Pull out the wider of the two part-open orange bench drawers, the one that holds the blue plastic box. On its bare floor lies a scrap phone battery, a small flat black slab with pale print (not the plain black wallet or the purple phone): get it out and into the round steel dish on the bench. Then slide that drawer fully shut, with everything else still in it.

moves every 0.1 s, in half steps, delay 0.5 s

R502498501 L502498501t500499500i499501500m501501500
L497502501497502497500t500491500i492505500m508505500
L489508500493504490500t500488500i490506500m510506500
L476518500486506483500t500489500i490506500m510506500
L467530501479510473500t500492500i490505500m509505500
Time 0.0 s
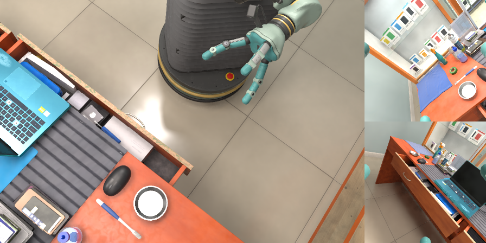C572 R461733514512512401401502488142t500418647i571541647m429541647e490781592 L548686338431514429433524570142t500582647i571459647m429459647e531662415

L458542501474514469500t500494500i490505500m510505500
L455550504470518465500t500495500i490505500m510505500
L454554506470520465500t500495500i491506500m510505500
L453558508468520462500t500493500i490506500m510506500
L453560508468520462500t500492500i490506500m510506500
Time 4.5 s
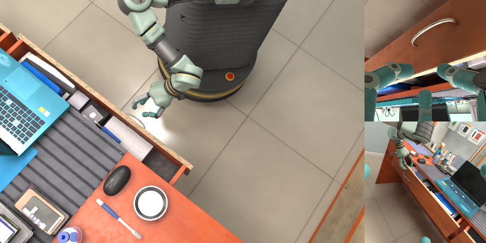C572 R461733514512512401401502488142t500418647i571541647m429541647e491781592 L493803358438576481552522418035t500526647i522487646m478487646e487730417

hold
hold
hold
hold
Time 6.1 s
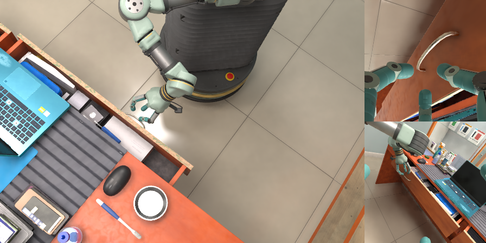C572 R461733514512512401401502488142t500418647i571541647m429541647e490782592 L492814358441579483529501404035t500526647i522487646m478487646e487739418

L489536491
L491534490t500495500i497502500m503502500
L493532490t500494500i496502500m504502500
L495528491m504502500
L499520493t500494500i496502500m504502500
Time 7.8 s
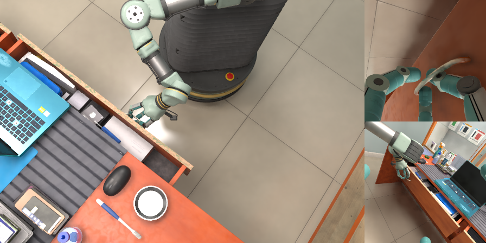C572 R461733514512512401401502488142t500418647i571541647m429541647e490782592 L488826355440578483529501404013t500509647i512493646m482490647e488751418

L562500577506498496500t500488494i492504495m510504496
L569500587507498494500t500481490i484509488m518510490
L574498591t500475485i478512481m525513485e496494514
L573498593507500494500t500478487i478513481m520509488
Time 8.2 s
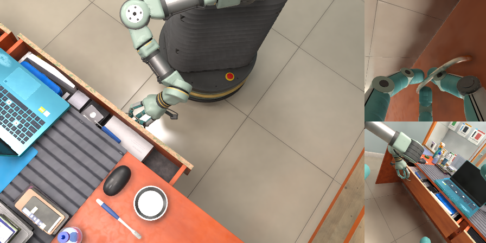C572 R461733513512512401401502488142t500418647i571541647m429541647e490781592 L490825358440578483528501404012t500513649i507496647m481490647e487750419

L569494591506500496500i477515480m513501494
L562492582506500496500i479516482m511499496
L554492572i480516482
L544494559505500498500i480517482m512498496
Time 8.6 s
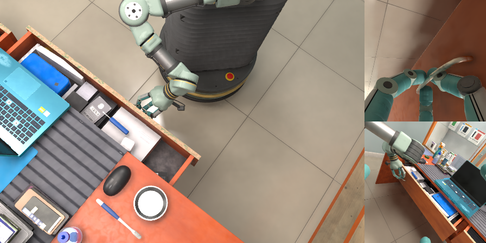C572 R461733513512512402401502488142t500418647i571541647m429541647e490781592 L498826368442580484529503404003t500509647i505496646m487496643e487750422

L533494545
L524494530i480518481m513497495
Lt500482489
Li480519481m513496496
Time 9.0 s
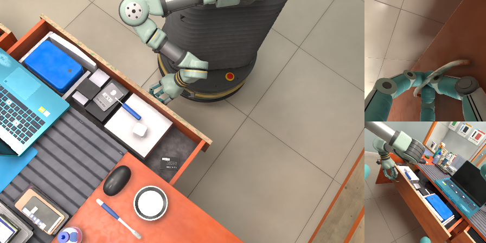C572 R461733513512512402401502488142t500418647i571541647m429541647e491781592 L507826381444582487529504404000t500506645i504496646m491499641e487749422

Lm513495496
Li480520480
Lm514494495
L502496501i478513483m515500493
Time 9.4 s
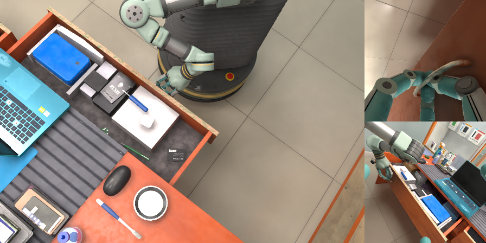C572 R461733513512512401401502488142t500418647i571541647m429541647e491781592 L512826387444582488529506405000t500506645i505496646m492499642e487750421

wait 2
Lm514506490
Lm514506491
L502496501
Lt500482489
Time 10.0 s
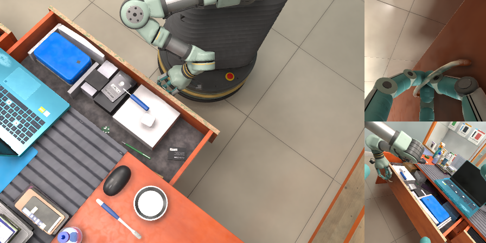C572 R461733513512512401401502488142t500418647i571541647m429541647e491781592 L512826387444582488529506405000t500505645i505496646m492498642e487750420

Lt500483489m513504491
Li480513483
L502498501t500484489
hold
Lt500485489i481512483m512503492
Li482512484
Lt500488491i485510487m510502493
L504494502t500497497i495502496m503499498
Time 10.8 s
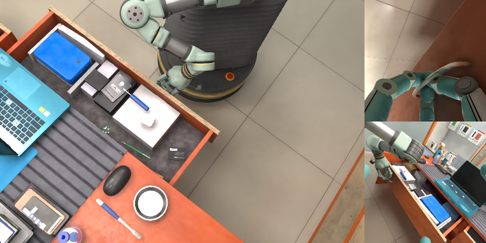C572 R461733514512512401401502488142t500418647i571541647m429541647e491781592 L512827387444582488529506405000t500505645i503495645m492498641e487750421

Lt500505500i502496501m497497500
Lt500506500i504495501m496496501
Lt500507500i504495501m495495501
Li504497500m496496501
Lt500513501i512495501m489491503
Lt500515502i515495501m482488505
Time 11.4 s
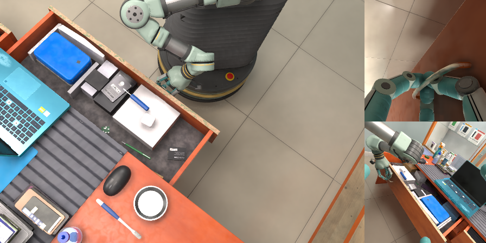C572 R461733514512512401401502488142t500418647i571541647m429541647e491781592 L512827387444582488529506405000t500506644i503494644m492498640e487751421

Li513496501m486490504
Li508498501m493495503
L501496498t500505502i504500501m501500501
L505484502504500495500t500505502i502501500m505503501
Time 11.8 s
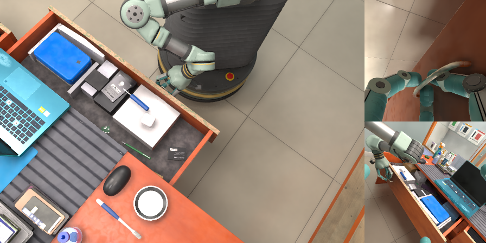C572 R461733514512512401401502488142t500418647i571541647m429541647e491781592 L512826387444582488529506405012t500513644i508489645m486494641e487750421

L509466508510500491500t500505502m505503500
L513446515520500485500i500501500
L517434516526502481500t500502501
L518426510520512480500t500499500m501501500
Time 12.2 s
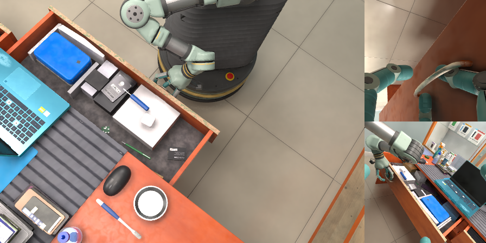C572 R461733514512512401401502488142t500418647i571541647m429541647e491781592 L512826388444582488529506405039t500524645i522485647m472484646e487750421

L519426502507528484500t500498500
L517424492496540489500t500498499
L516426488491548492500t500501499i502499500m498499500
L514428482488552493500t500510500i509495500m491495500
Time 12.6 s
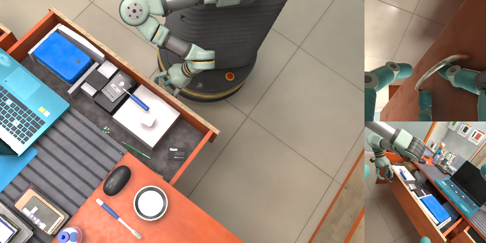C572 R461733514512512401401502488142t500418647i571541647m429541647e491781592 L513822389448585493530511405039t500528647i523486647m476486647e486742421

L513432480488552493500t500516500i514492500m486492500
L512438473487552494500t500514500
L512446468487552494500
L509454460487552494500
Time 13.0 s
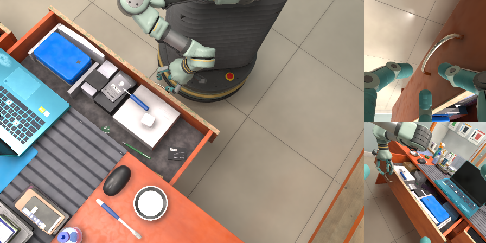C572 R461733514512512401401502488142t500418647i571541647m429541647e491781592 L516811390456590503518513402037t500526647i523486647m477487647e487728419

L509462454488552493500
L507468444488552493500
L508476438488552493500
L506482431485552494500
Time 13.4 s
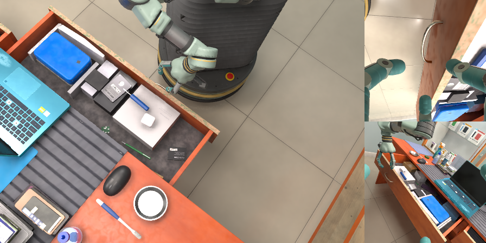C572 R461733514512512401401502488142t500418647i571541647m429541647e491781592 L518801387461592509491506401065t500541647i535479647m465480647e489717417

L504490425485552494500
L503494423485552494500
L503498423488552493500
L503498423487552494500
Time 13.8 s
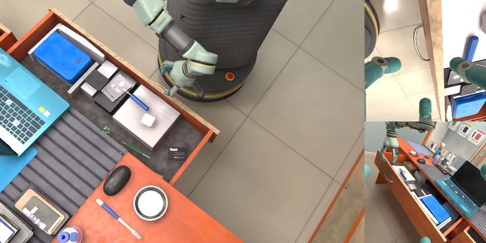C572 R461733514512512401401502488142t500418647i571541647m429541647e491781592 L519795380468594513464500407069t500543647i537478647m463479647e492711414

L502500425487552494500
L502500425485552494500
L502500425485552494500
L502500425485552494500
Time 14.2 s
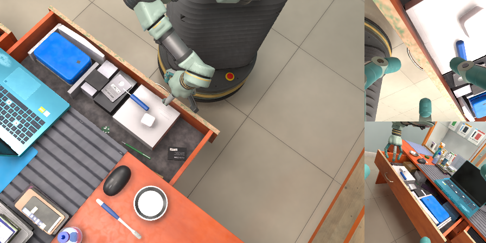C572 R461733514512512401401502488142t500418647i571541647m429541647e491781592 L520794367476596515436496423069t500543647i537478647m463479647e494710409

L503498423485552494500
L501500422485552494500
L502500420485552494500
L502504420487550494500
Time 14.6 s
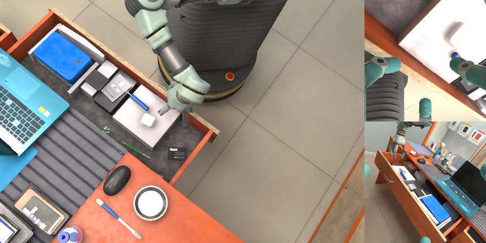C572 R461733514512512401401502488142t500418647i571541647m429541647e491781592 L520794355483598514417494444069t500543647i537478647m463479647e497711403

L502508425487550494500
L504514432487550494500
L503520438485552494500
L502524446485548494500
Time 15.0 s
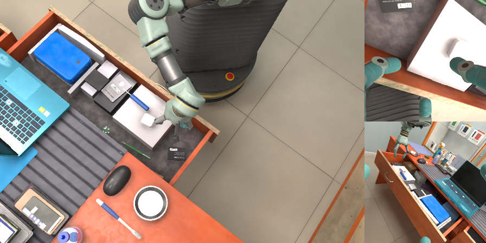C572 R461733513512512401401502488142t500418647i571541647m429541647e491781592 L521795344489599511406494466069t500543647i537478647m463479647e500713397

L503528453487544494500
L501526463491534496500
L503520473493526497500
L503512484495516498500
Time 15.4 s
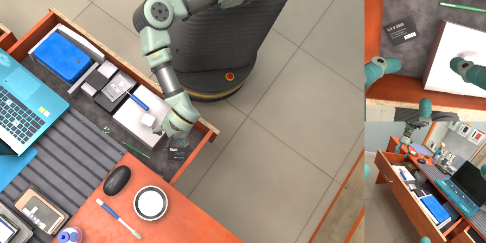C572 R461733513512512401401502488142t500418647i571541647m429541647e491781592 L521796333495600507400496493069t500543647i537478647m463479647e503715391

L501504492
hold
hold
hold
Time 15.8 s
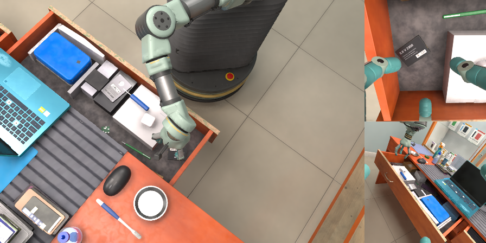C572 R461733513512512401401502488142t500418647i571541647m429541647e491781592 L521801325499600501401499516069t500543647i537478647m463479647e504719388

hold
hold
L501496503
hold
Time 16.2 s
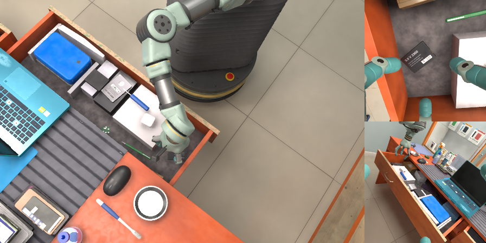C572 R461733513512512401401502488142t500418647i571541647m429541647e491781592 L521802323500600499402500521069t500543647i537478647m463479647e504720388

hold
L504518506500494500500
L508542508502490501500
L509570508502488501500
L508584506
L505592504500494500500
L503592503
L503582503
L501566503
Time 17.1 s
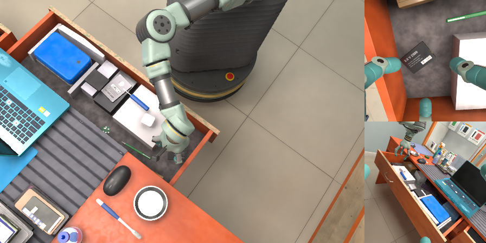C572 R461733514512512401401502488142t500418647i571541647m429541647e491781592 L522806324500600500402500518069t500543647i537478647m463479647e504723387

L502542501
hold
hold
hold
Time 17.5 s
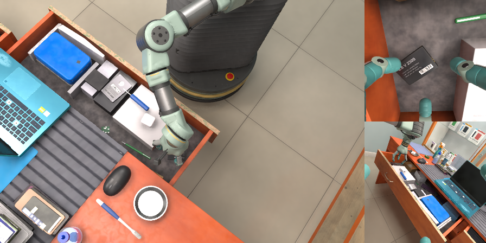C572 R461733513512512402401502488142t500418647i571541647m429541647e491781592 L522820324500600500401500515069t500543647i537478647m463479647e504734386

hold
hold
L501500503
L501504503
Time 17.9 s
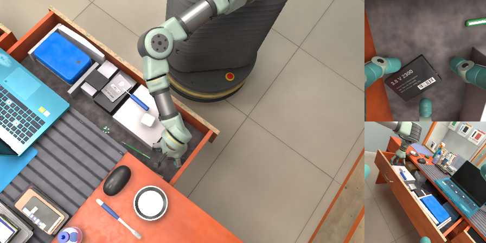C572 R461733513512512402401502488142t500418647i571541647m429541647e491781592 L522827324500600500401500515069t500543647i537478647m463479647e504738385

L501510503
L502512501
L502512501
L502512501
L501496503i501500500
hold
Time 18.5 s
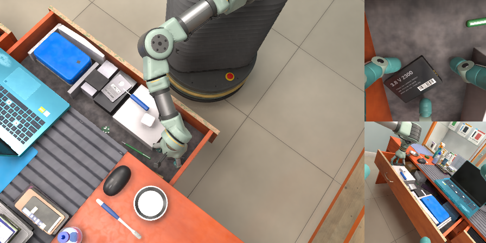C572 R461733513512512401401502488142t500418647i571541647m429541647e491781592 L522828324500600500401500515069t500543647i537478647m463479647e504739385

hold
hold
hold
hold
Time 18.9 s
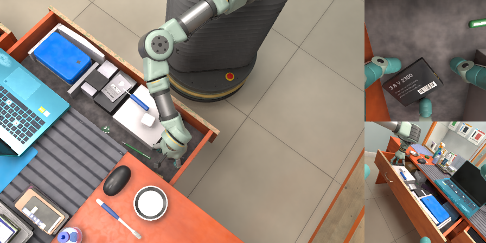C572 R461733514512512401401502488142t500418647i571541647m429541647e491781592 L522829324500600500401500515069t500543647i537479646m463479646e505740385

L502494501t500496500i497502500m504502500
L502492501t500495500i496502500
Lt500495500i496502500m504502500
Lt500495500i496502500m504502500
Lt500495500i496503500m504502500
Lt500495500i496503500m504502500
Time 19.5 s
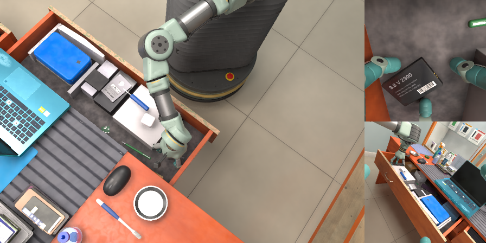C572 R461733513512512401401502488142t500418647i571541647m429541647e491781592 L522829324500600500401500515069t500543647i537479647m463479646e505739385

Lt500495500i496503500m504502500
Lt500495500i495502500m504502500
Lt500495500i500499500m499500500
Lt500495500i500499500m499500500
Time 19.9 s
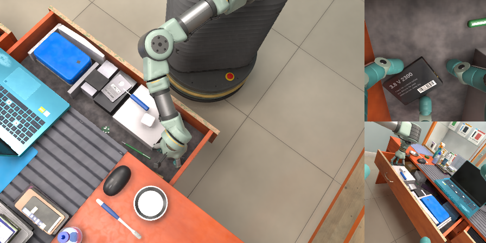C572 R461733513512512401401502488142t500418647i571541647m429541647e491781592 L522829324500600500401500515057t500536647i532481647m468482647e505739385

Lt500495500
Lt500495500
Lt500495500
Lt500495500
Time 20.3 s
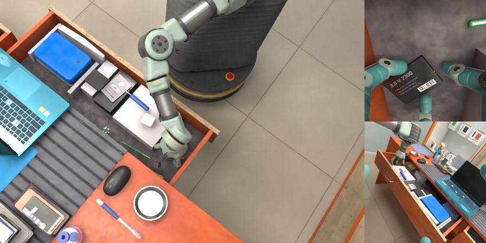C572 R461733513512512401401502488142t500418647i571541647m429541647e491781592 L522828324500600500401500515050t500530647i530483647m470483647e505739385

Lt500495500
Lt500495500
Lt500495500
Lt500499499i497501499m503501499
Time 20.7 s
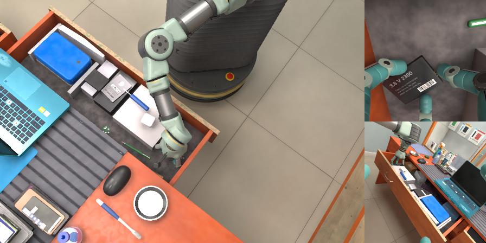C572 R461733513512512401401502488142t500418647i571541647m429541647e491781592 L522829324500600500401500515047t500524647i531483647m469483647e505739385

Lt500497498i493505498m507503498
Lt500498498m506503498
Li495503499
Lt500498499i495502499m505502499
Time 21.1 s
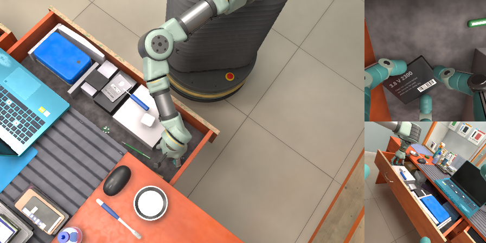C572 R461733513512512401401502488142t500418647i571541647m429541647e491781592 L522829324500600500401500515044t500519647i531482647m469483647e504739385

Lt500499500i496501499m504501499
Lm505501499
Lt500499500i494502499m506502499
Lt500498499i493503498m507503498
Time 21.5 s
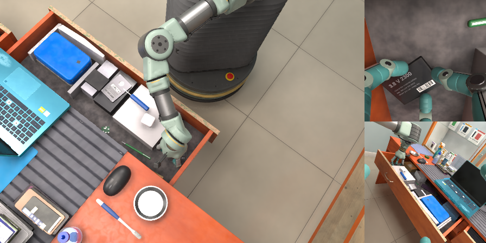C572 R461733513512512401401502488142t500418647i571541647m429541647e491781592 L522828324500600500401500515038t500516645i528485646m471485646e505739385

Lt500497499i492503498m508504498
Li491504497m509504497
Lt500497499i490504497m511504497
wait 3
L499492502
L498484504
L496472505t500497498
L495458507m510504497
L495440507
L495420507
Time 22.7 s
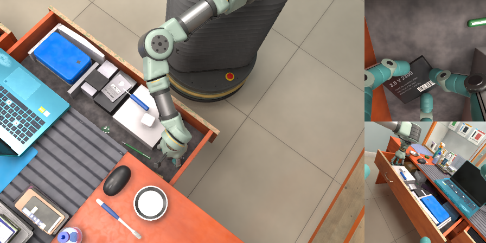C572 R461733513512512401401502488142t500418647i571541647m429541647e491781592 L522828324500600500401500515035t500514645i528486646m472486646e504739385

L496400505497502501500
L496386500493506501500
L497372497488512503500
L497364488481518505500
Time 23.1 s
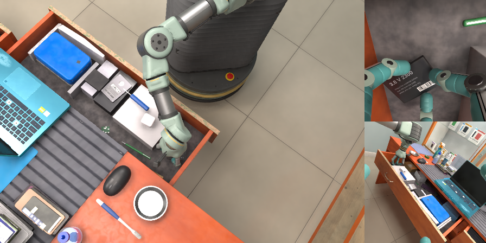C572 R461733513512512402401502488142t500418647i571541647m429541647e491781592 L521824325500600500401500515035t500514644i528486646m472486646e503735386

L492364468478522506500
L483376444473524506500
L470406415473524506500
L458438392473524506500
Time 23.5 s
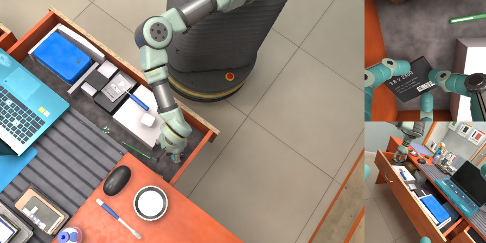C572 R461733513512512402401502488142t500418647i571541647m429541647e491781592 L520810325499600498401500516034t500513644i528486646m472486646e502723389

L449468377476522505500
L446486369476520505500
L441494370478520506500
L442500374480518506500
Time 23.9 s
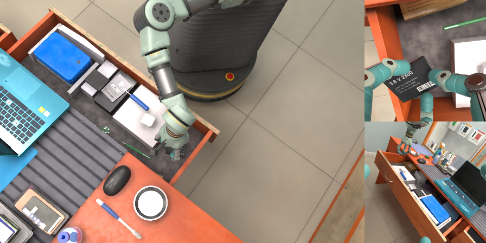C572 R461733514512512401401502488142t500418647i571541647m429541647e491781592 L518789318495599485404500529034t500513644i528486646m472486646e504711392

L448508390482516505500
L455516408484512506500
L468524434488508503500
L477526453
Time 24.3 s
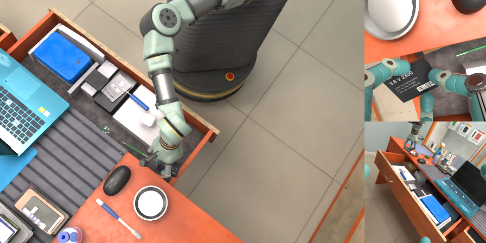C572 R461733513512512401401502488142t500418647i571541647m429541647e491781592 L511785301491596475408502539034t500513644i528486646m472486646e510716382

L487520475
L494510489
hold
hold
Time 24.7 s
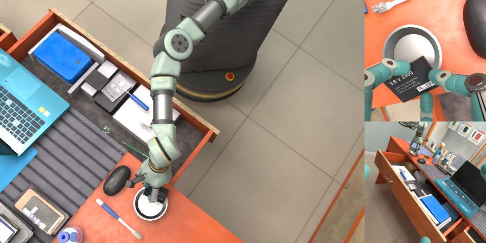C572 R461733513512512402401502488142t500418647i571541647m429541647e491781592 L502787283487594468411503546034t500513644i528486646m472486646e520726371

L503496503499500502500
hold
hold
hold
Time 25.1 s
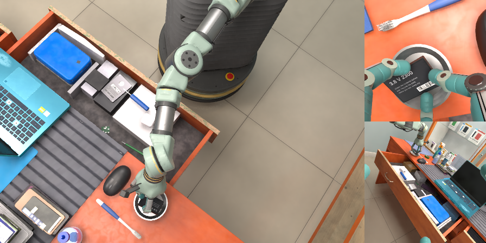C572 R461733513512512402401502488142t500418647i571541647m429541647e491781592 L500790278486593466412504547034t500513644i528486646m472486646e525731367

L502500505
L502506505
L501514507
L501518507
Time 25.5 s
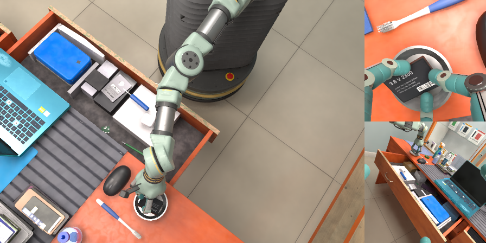C572 R461733513512512402401502488142t500418647i571541647m429541647e491781592 L500790278485593466412503547034t500513644i528486646m472486646e525731367

L501520507
L502518505
L502514505
L503510503t500498499
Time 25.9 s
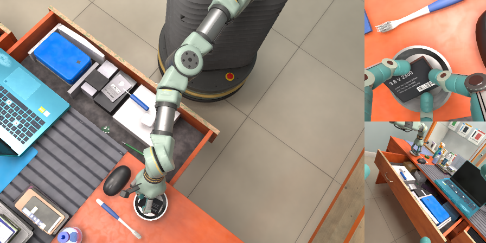C572 R461733513512512402401502488142t500418647i571541647m429541647e491781592 L500791278485593466412503547034t500513644i528486646m472486646e525732367

Lt500503500i492502498m507502498
Lt500513502i497499500m503499500
Lt500519503i500497501m499497501
Li501496501
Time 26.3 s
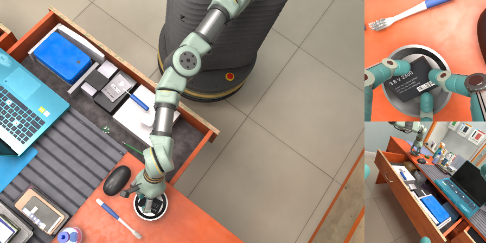C572 R461733513512512402401502488142t500418647i571541647m429541647e491781592 L500795279485593466412503547034t500513644i528486646m472486646e524734368

Lt500510501m499497500
Lt500506500m499498500
Lt500506501
Lm498498501
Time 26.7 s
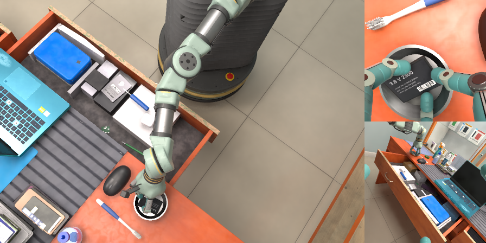C572 R461733513512512402401502488142t500418647i571541647m429541647e491781592 L500796279485593466412503547042t500524646i528486646m472485646e524734367

L501496503t500505501m498497501
L501494503t500505501m497497501
L501488503t500505501
L501482503t500505501m497498500
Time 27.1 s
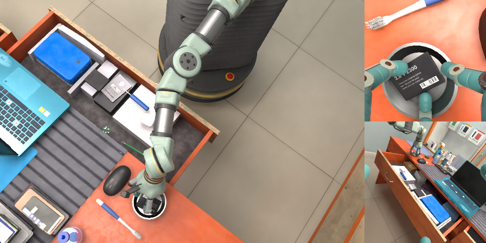C572 R461733513512512402401502488142t500418647i571541647m429541647e491781592 L500796279485593466412503547048t500531646i529483647m472484646e524734367

L500470504
L500460504t500501501m500501500
L502464505t500498500
L503476503t500496500m502502500
Lt500497499
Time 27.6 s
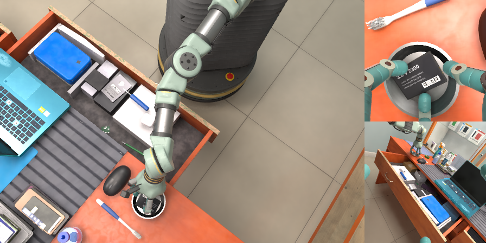C572 R461733513512512402401502488142t500418647i571541647m429541647e491781592 L500795279485593466412503547053t500536647i529483647m470482647e524734367

hold
hold
hold
hold
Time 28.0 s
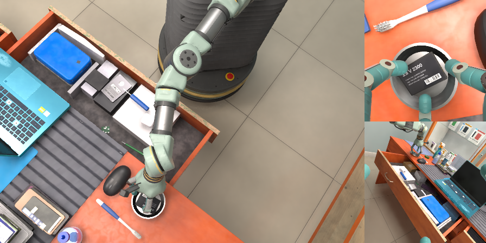C572 R461733513512512401401502488142t500418647i571541647m429541647e491781592 L500790279485593466412503547053t500536647i529483647m470483647e524731368

hold
hold
L502494505
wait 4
L509486510
